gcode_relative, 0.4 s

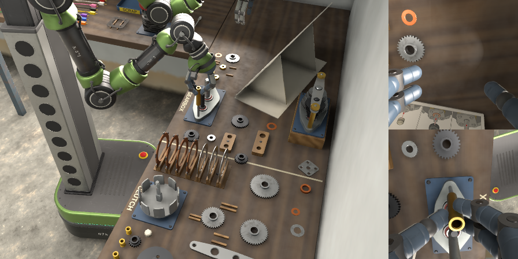R 466 -151 967, -8 0 -100, -98 19 8, 4, tips 0 -12 145, 12 8 146, -12 10 146. L 619 316 978, 0 0 -100, 42 91 0, 67, tips 0 43 145, 12 -42 147, -12 -42 147. Base. Camera 548 -1189 1863, -7 69 -72, 100 9 -1

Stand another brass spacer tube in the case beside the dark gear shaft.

T1 G91 G1 X0.1 Y0.1 Z-30.0 A0.0 B0.0 C0.0 S0.0
T2 G91 G1 X0.0 Y0.0 Z0.0 A0.0 B0.0 C0.0 S67.3
